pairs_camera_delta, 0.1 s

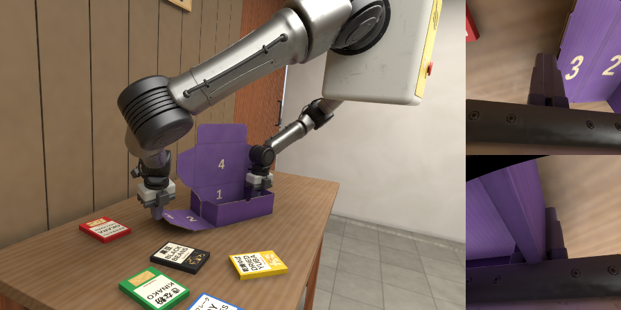R 95 170 1135, -8 97 21, 79 -7 60, 9. L -229 174 883, -12 89 44, 77 -19 61, 0. Base. Camera 424, 8 -98 -21

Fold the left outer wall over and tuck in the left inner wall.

R: position x=+1 y=+5 z=+0 rotation rx=-0.2 ry=-0.2 rz=+0.2 grip=-9 | L: position x=+22 y=-36 z=+7 rotation rx=+1.0 ry=+4.2 rz=-9.2 grip=+25 | base forward=+0 left=+0 turn_left=+0.0
